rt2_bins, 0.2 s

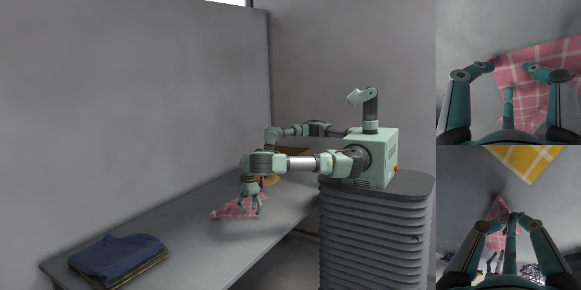R 593 -20 870, 11 23 -97, -99 2 -11, 0, tips 0 -5 147, 10 3 149, 2 5 144. L 482 294 807, 0 1 -100, 68 73 0, 56, tips 0 36 146, 31 -18 147, -32 -18 147. Base. Camera -325 1475 1492, 62 -75 -24, -78 -62 -8

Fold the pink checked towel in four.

0 128 128 128 128 128 128 155 128 128 128 128 128 128 128 128 128 128 127 122 128 128 128 154 128 128 128 128 128 128 128 128 128 128 128 128
